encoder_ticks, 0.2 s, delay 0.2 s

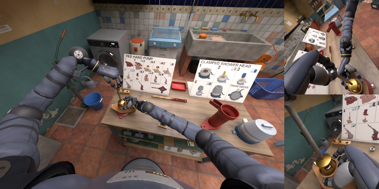R joints 36 12 -67 87 26 -29 81, 500 175 75, -12 81 -57, 99 15 0, 37, tips 15 12 124, 15 81 125, 6 45 62, -10 43 56, -22 42 51. L joints 53 49 -38 100 102 -83 -45, 497 182 261, 1 -15 -99, -7 99 -15, 0, tips 15 -40 124, 23 -55 125, 7 -55 125, -10 -43 56, -22 -41 51. Torso joints 790. Base. Head 5 50. Camera 127 6 647, 64 5 -76, 8 -100 0
2461,2188,1282,3035,2343,1715,2965,37,15,12,124,15,81,125,6,45,62,-10,43,56,-22,42,51,2650,2603,1618,3186,3211,1104,1535,0,15,-40,124,23,-55,125,7,-55,125,-10,-43,56,-22,-41,51,790,0,0,2048,2100,2616

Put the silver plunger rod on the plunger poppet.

2460,2187,1281,3033,2341,1714,2964,22,15,49,115,19,45,116,6,45,62,-10,43,56,-22,42,51,2778,2492,1521,3050,3238,872,1283,0,16,-53,119,22,-46,121,5,-48,122,-10,-43,56,-21,-41,51,789,0,0,2048,2101,2616
